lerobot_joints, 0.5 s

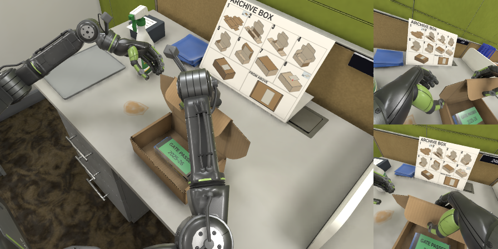R joints 92 20 -66 74 73 -77 64, 606 -4 196, -10 45 -89, 99 -2 -12, 38, tips 17 22 124, 21 73 125, 4 75 125, -12 73 122, -28 74 110. L joints 70 44 -44 77 94 -62 43, 618 178 187, -6 -82 -57, -100 1 8, 40, tips 15 -19 124, 21 -74 125, 4 -74 125, -12 -74 122, -28 -77 109. Torso joints 230. Base. Camera 199 -419 781, 45 47 -76, 73 -68 1
{"right_j1.pos": 92.3, "right_j2.pos": 19.8, "right_j3.pos": -66.5, "right_j4.pos": 74.2, "right_j5.pos": 72.6, "right_j6.pos": -77.3, "right_j7.pos": 64.2, "right_grip.pos": 39, "right_thumb_x.pos": 16.6, "right_thumb_y.pos": 21.7, "right_thumb_z.pos": 123.8, "right_index_x.pos": 20.9, "right_index_y.pos": 73.5, "right_index_z.pos": 125.5, "right_middle_x.pos": 4.2, "right_middle_y.pos": 75.3, "right_middle_z.pos": 125.2, "right_ring_x.pos": -12.5, "right_ring_y.pos": 72.6, "right_ring_z.pos": 122.0, "right_little_x.pos": -27.9, "right_little_y.pos": 74.2, "right_little_z.pos": 109.6, "left_j1.pos": 70.3, "left_j2.pos": 44.1, "left_j3.pos": -44.3, "left_j4.pos": 77.3, "left_j5.pos": 94.5, "left_j6.pos": -62.3, "left_j7.pos": 42.7, "left_grip.pos": 41, "left_thumb_x.pos": 14.9, "left_thumb_y.pos": -19.5, "left_thumb_z.pos": 124.4, "left_index_x.pos": 20.9, "left_index_y.pos": -74.1, "left_index_z.pos": 125.0, "left_middle_x.pos": 3.7, "left_middle_y.pos": -73.9, "left_middle_z.pos": 125.0, "left_ring_x.pos": -12.2, "left_ring_y.pos": -74.3, "left_ring_z.pos": 121.7, "left_little_x.pos": -27.8, "left_little_y.pos": -76.9, "left_little_z.pos": 109.4, "t1.pos": 230.2, "forward.pos": 0.0, "left.pos": 0.0, "turn_left.pos": 0.0}

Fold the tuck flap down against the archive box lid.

{"right_j1.pos": 92.2, "right_j2.pos": 19.6, "right_j3.pos": -66.7, "right_j4.pos": 73.5, "right_j5.pos": 72.1, "right_j6.pos": -76.9, "right_j7.pos": 63.5, "right_grip.pos": 37, "right_thumb_x.pos": 15.7, "right_thumb_y.pos": 23.8, "right_thumb_z.pos": 123.6, "right_index_x.pos": 20.9, "right_index_y.pos": 73.4, "right_index_z.pos": 125.5, "right_middle_x.pos": 4.3, "right_middle_y.pos": 75.2, "right_middle_z.pos": 125.3, "right_ring_x.pos": -12.5, "right_ring_y.pos": 72.0, "right_ring_z.pos": 122.0, "right_little_x.pos": -27.8, "right_little_y.pos": 74.0, "right_little_z.pos": 109.6, "left_j1.pos": 70.2, "left_j2.pos": 44.2, "left_j3.pos": -44.2, "left_j4.pos": 77.3, "left_j5.pos": 94.6, "left_j6.pos": -62.4, "left_j7.pos": 42.7, "left_grip.pos": 42, "left_thumb_x.pos": 15.0, "left_thumb_y.pos": -19.1, "left_thumb_z.pos": 124.4, "left_index_x.pos": 20.9, "left_index_y.pos": -74.2, "left_index_z.pos": 125.0, "left_middle_x.pos": 3.7, "left_middle_y.pos": -74.1, "left_middle_z.pos": 124.9, "left_ring_x.pos": -12.2, "left_ring_y.pos": -73.7, "left_ring_z.pos": 121.6, "left_little_x.pos": -27.3, "left_little_y.pos": -76.3, "left_little_z.pos": 109.1, "t1.pos": 230.1, "forward.pos": 0.0, "left.pos": 0.0, "turn_left.pos": 0.0}
